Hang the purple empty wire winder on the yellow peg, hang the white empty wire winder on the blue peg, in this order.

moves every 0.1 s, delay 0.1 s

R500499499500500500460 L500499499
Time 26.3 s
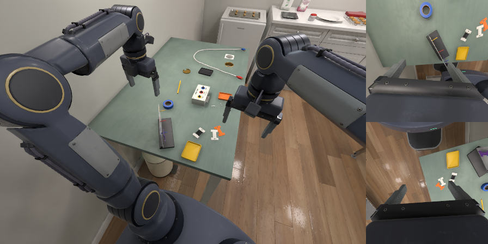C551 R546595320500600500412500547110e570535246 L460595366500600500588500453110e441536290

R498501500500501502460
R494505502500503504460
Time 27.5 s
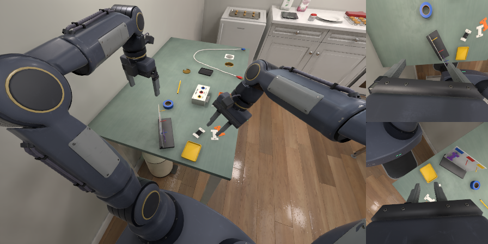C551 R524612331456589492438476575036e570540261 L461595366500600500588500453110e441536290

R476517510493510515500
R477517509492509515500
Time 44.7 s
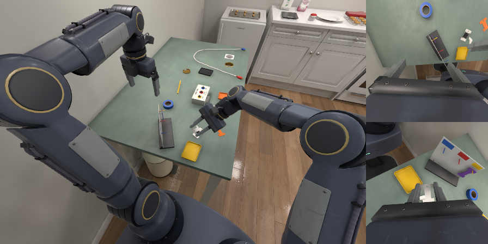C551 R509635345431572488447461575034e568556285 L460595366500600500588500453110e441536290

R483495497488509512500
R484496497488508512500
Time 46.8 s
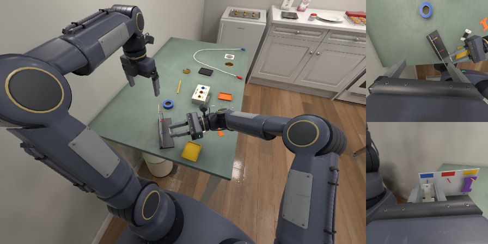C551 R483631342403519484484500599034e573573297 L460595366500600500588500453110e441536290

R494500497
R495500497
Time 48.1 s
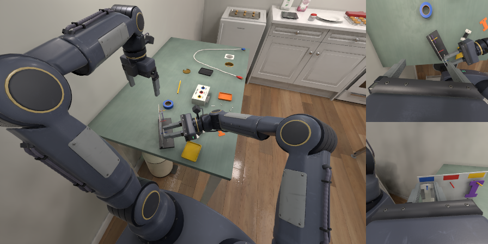C551 R477632341403519484484500599034e569574298 L461595366500600500588500453110e441536290

hold
hold
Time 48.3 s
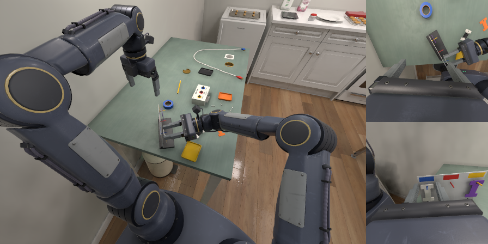C551 R477632341403519484484500599051e569574298 L461595366500600500588500453110e441536290

hold
hold
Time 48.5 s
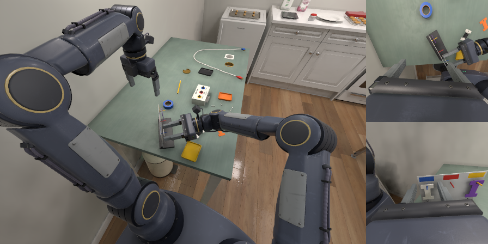C551 R477632341403519484484500599054e569574298 L461595366500600500588500453110e441536290

hold
hold
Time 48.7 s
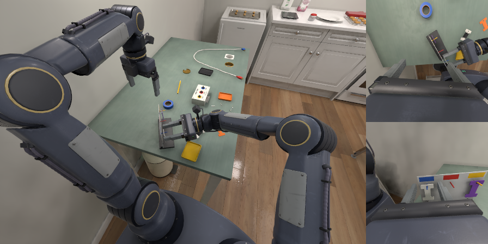C551 R477632341403519484484500599054e569574298 L461595366500600500588500453110e441536290

R504500499
R507500499
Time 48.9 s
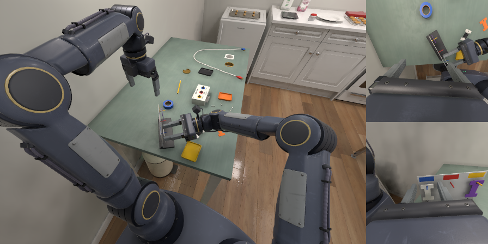C551 R478632341403519484484500599054e569574298 L461595366500600500588500453110e441536290

R511499500
R515498501
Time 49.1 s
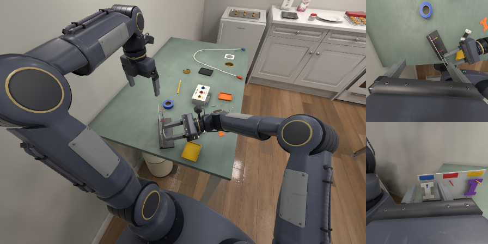C551 R479632341403519484484500599054e570574298 L461595366500600500588500453110e441536290

R523497502
R530495503
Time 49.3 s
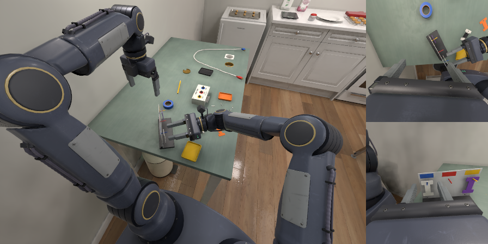C551 R483632342403519484484500599054e572574297 L461595366500600500588500453110e441536290

R530486503e511492492
R529478503e509488489
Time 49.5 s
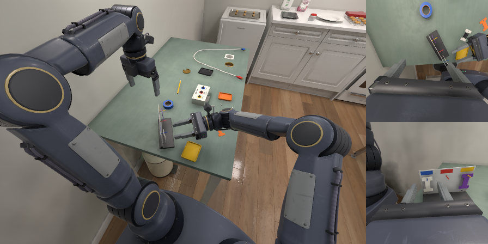C551 R490631343403519484484500599054e575574296 L461595366500600500588500453110e441536290

R521476501
R516480500
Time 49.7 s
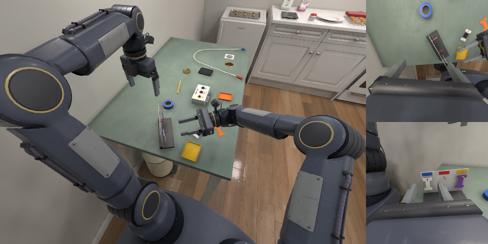C551 R496625344403519484484500599054e577571294 L460595366500600500588500453110e441536290

R510485500
R506491500
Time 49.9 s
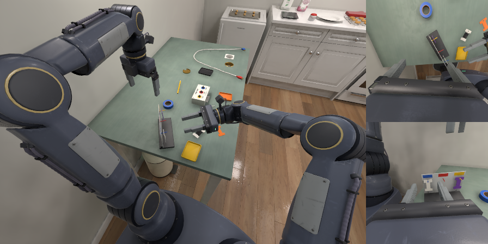C551 R499621344403519484484500599054e578568292 L460595366500600500588500453110e441536290

R503495499
hold
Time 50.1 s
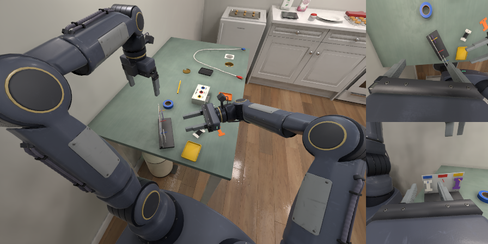C551 R500620345403519484484500599054e579567291 L460595366500600500588500453110e441536290

hold
hold
